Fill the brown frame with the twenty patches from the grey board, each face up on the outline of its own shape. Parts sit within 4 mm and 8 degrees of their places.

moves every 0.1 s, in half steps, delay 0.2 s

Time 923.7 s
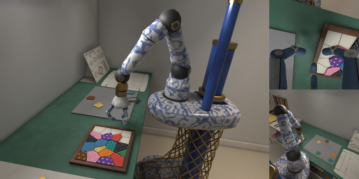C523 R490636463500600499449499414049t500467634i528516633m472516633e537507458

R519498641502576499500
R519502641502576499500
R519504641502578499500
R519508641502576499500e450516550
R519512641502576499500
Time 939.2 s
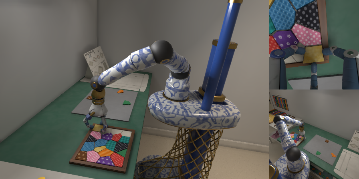C523 R463644452500600500436500576048t500466636i528516634m475514632e529537436

R503468516500494500500t500499501i502501502m495503504e509482505
R508474540500486500500t500501500e503476513
R512482568498478501500t500502498e491470526
R516488597498470501500
R519490617500462500500t500499500
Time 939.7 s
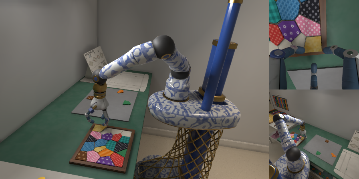C523 R464638458500600500430500571054t500465637i531518637m470517636e530532438

R522490625500458500500t500499501
R523492627501458502500e467468564
R523494627501460502500e466476565
R522498625501460502500
R523502627501458502500
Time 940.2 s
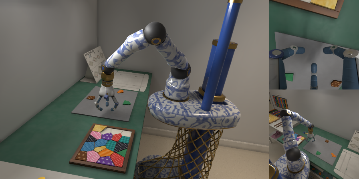C523 R470635491500600499409500541055t500464637i531518637m469517636e522521454

R523504627501458502500
R523506627502458499500e463498583
R522508625503458500500e466506584
R522512625501458502500e469508591
R523514627501458502500e474512597
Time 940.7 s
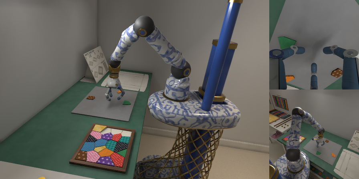C523 R477637527500600499400500502055t500464637i531518637m469517636e512517477

R523514627501460502500e479516596
R523512621501460502500e485520594
R522512610501464502500e491520586
R519510594501470502500e496520574
R512506571501476502500
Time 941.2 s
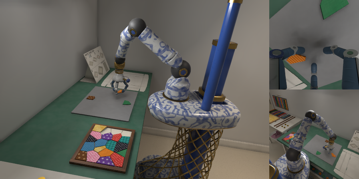C523 R484640561500600499407500464055t500464637i531518637m469517636e505521504

R510506549501484502500
R506504526503492500500
R502500512
R500500503500498500500
hold
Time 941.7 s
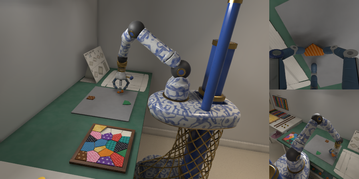C523 R487642576500600500414500449055t500464637i531518637m469517636e504525518

R500500500
hold
hold
R507508496t500505495i496498495m504498496
R513518494
R509520495t500504497i501500500m501500500
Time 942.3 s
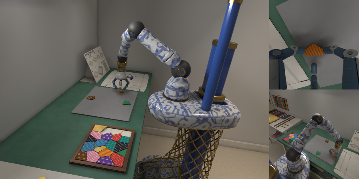C523 R487642576500600500415500448055t500464637i531518637m469517636e504525519

R505518496t500501501i498499501m502499500
R502514499t500498501i499499499m501499499
R501508502t500499501i499500499m500500499
Rt500501500i496498497m504498498
Rt500504498i494497497m506497497
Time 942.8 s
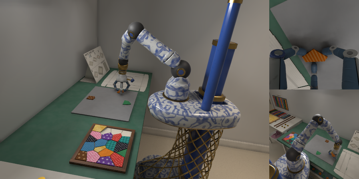C523 R489647575500600500415500448046t500469633i527516634m473515633e504526520

hold
Rt500499500i502501501m498501501
Rt500497502i504502502m496502502
Rm496503502
Rt500502502i498499501m501500502
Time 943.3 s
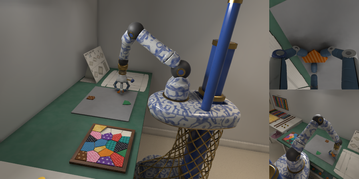C523 R489647575500600500415500448039t500472631i523513631m477513631e504527521

R500502500501498502500t500506501i496498500m503498501
hold
R499502498500500500500t500504500i495497500m504497500
R499502498t500500499i498499499m502499499
R499498498t500502498i496497497m505497497
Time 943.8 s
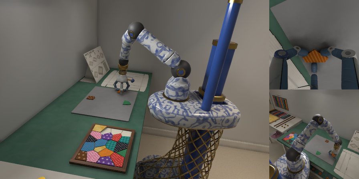C523 R489647575500600500415500447037t500474633i523513633m476514633e504526521

R499492498t500503497i494497496m506497496
R500478494t500503499i495498498m505497498
R500468484t500502500i497500499m503498499
R495470457t500501499e507476458
R492480428499502498500m504498498
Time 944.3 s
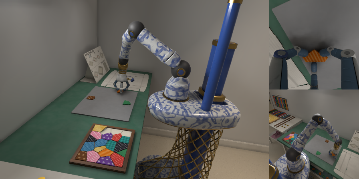C523 R488645575500600500415500447036t500474632i522512632m477513632e505524519

R489484400t500502499
R489486381500502500500i497499498
R489488371i496499498m505497497e522470414
R487492370499502498500e522480411
R486496371t500503499m506496497e526484416
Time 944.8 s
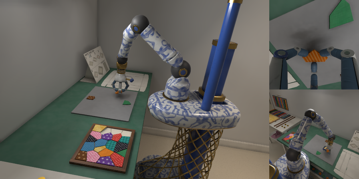C523 R486639553499600500414500449036t500474632i522512632m477513633e509516503

R487498370499504498500
R487500370
R487502370499502498500
R487504370499502498500e528506422
R487506370499502498500e530512420
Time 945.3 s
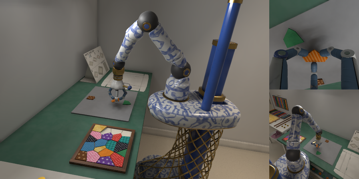C523 R482638516499600501413500451036t500474632i522512632m477513633e517511480

R487508370e531516427
R489510371497502500500e532520432
R489510371498504501500
R490510376500504500500
R490508388
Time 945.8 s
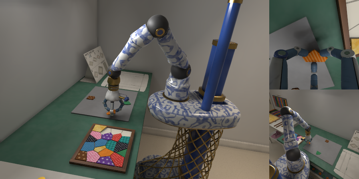C523 R478640480500600500412500453036t500474632i522512632m477513633e526515458

R490506404
R492504428497502500500e514522467
R496504451
R497502471
R498500488
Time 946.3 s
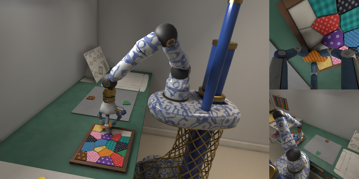C523 R476642451500600500411500455036t500474632i522512632m477513633e533522444

hold
hold
hold
R500500500
hold
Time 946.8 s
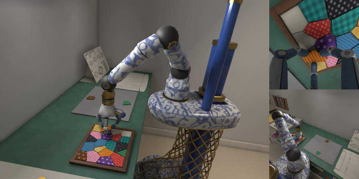C523 R475642447500600500411500455036t500474632i522512632m477513633e533523443

hold
R501504502500496500500
R501510502500492500500
R501510502500494500500
R501510502
hold
R500502500
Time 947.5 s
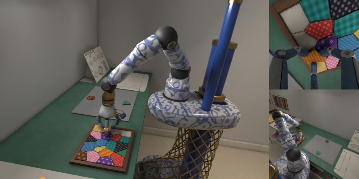C523 R475644447500600500412500452036t500474632i522512632m477513633e532524443

hold
hold
Rt500503498i496500499m506495496
R500500500t500501499i498500499m503498498
R500502500500502500500t500500501i500499500m501500500
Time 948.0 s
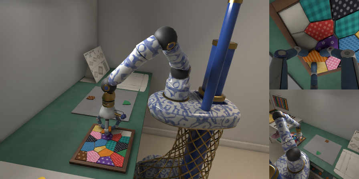C523 R475645447500600500412500452036t500474632i522512632m477513633e532524443

R500500500t500499500i501500500m499501500
R500494500t500498500i502501500m498501500
R496484501500504500500t500497500i503502500m497502500
R490470503500510500500t500497500i503503500m498501500
R480470507500520500500
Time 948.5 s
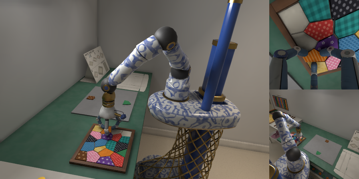C523 R475645447500600500412500453037t500473632i523512632m476514632e532524443

R463484512502536499500
R455498514502542499500t500499500
R458506515500540500500e477532491
R468508511500530500500
R482506507500516500500
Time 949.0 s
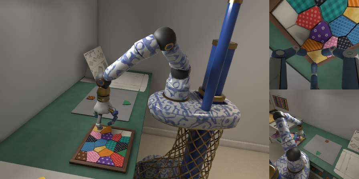C523 R468639450500600500403500476043t500471632i526515632m474515633e530525443

R493504504501508502500
hold
hold
hold
R503494500499494498500
